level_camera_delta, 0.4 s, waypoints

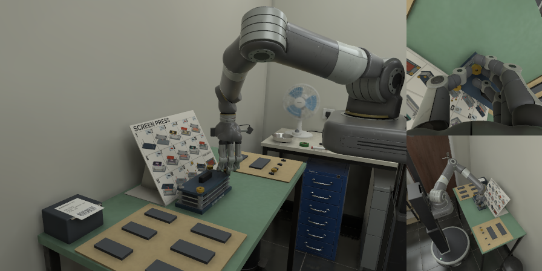R 96 384 1046, 1 100 -3, 22 -3 -97, 18, tips 0 -16 175, 30 7 174, 0 25 179, -30 7 174. Base. Camera 481, 0 24 97, 100 -2 0

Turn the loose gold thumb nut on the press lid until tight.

R502501498499503500506t500496500i500504500m500504500r500504500 B500500500
